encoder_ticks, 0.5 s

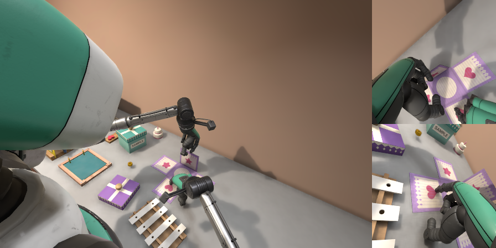R joints 32 29 -54 108 39 -58 1, 424 24 6, 3 6 -100, 57 82 7, 38, tips 17 24 106, 22 111 122, 6 44 75, -10 40 66, -22 40 59. L joints 67 21 -59 83 50 -96 47, 535 55 121, -39 2 -92, -92 2 39, 17, tips 17 -24 106, 17 -69 108, 6 -43 74, -10 -40 66, -21 -39 60. Torso joints 274. Base. Camera 53 -205 628, 73 42 -54, 53 -85 6
2416,2382,1436,3275,2493,1384,2057,38,17,24,106,22,111,122,6,44,75,-10,40,66,-22,40,59,2812,2284,1377,2989,2611,959,2588,17,17,-24,106,17,-69,108,6,-43,74,-10,-40,66,-21,-39,60,274,0,0,2048

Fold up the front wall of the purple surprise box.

2414,2381,1434,3271,2490,1387,2056,33,17,24,106,21,102,125,6,44,74,-10,40,66,-21,40,59,2812,2284,1377,2988,2611,959,2587,17,17,-25,106,17,-70,108,6,-44,74,-10,-40,66,-21,-39,60,273,0,0,2048
